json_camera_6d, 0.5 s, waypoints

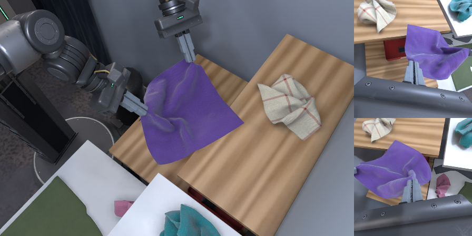R -88 -21 712, 65 47 59, -22 87 -45, 2. L 35 -165 785, 33 86 39, -88 43 -20, 2. Base. Camera 1842, -3 -47 -88
{"right": {"position": [-0.088, -0.021, 0.712], "rotation": [0.724, -0.164, -0.671, -0.220, 0.866, -0.449], "gripper": 0.002}, "left": {"position": [0.035, -0.165, 0.785], "rotation": [0.339, 0.277, -0.899, -0.879, 0.432, -0.199], "gripper": 0.002}, "base": [0.000, 0.000, 0.000]}

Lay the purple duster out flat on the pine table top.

{"right": {"position": [-0.102, -0.029, 0.717], "rotation": [0.730, -0.164, -0.664, -0.214, 0.867, -0.450], "gripper": 0.003}, "left": {"position": [0.024, -0.177, 0.792], "rotation": [0.339, 0.298, -0.892, -0.887, 0.417, -0.198], "gripper": 0.003}, "base": [0.000, 0.000, 0.000]}
